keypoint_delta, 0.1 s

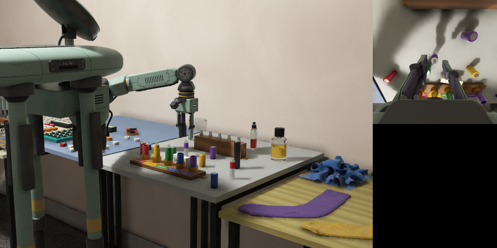R 1 413 1891, 0 100 0, 74 0 -67, 34. Base. Camera 512, 0 19 98, 100 0 0

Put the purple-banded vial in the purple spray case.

R500521500500500500500500500 B500500500
